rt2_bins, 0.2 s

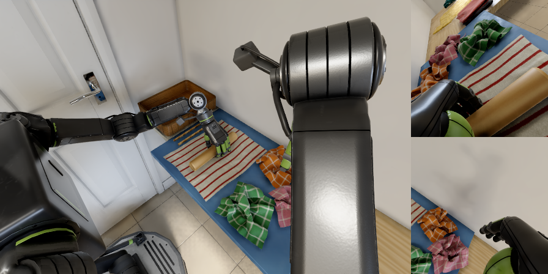R 478 -337 386, 0 0 -100, 100 0 0, 96, tips 15 -12 123, 21 106 124, 4 106 125, -13 107 122, -28 104 102. L 558 -11 22, 0 0 -100, 1 100 0, 34, tips 15 -18 125, 21 -67 125, 4 -67 125, -12 -67 122, -28 -90 109. Base. Camera 192 -406 669, 44 54 -72, 74 -67 -4

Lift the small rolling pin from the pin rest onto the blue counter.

0 128 128 128 128 128 128 0 128 128 128 128 128 128 128 128 128 128 128 128 128 128 128 128 128 128 128 128 128 204 128 132 129 128 126 128 128 127 128 128 127 128 128 128 128 128 128 128
